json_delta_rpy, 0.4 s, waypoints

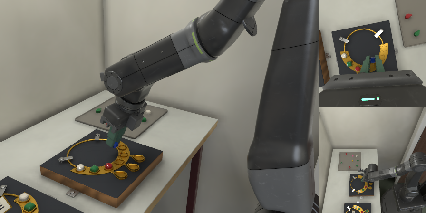R 479 -152 874, 36 -9 -93, -22 -97 1, 15. Base. Camera 150 451 1286, 30 -86 -42, -94 -35 5

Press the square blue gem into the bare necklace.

{"arm": {"position": {"x": -30.4, "y": 31.3, "z": -11.8}, "rotation": {"roll": 0.2, "pitch": -0.1, "yaw": 5.6}, "grip": 0.00}, "base": {"forward": -0.4, "left": 0.3, "turn_left": 0.0}}
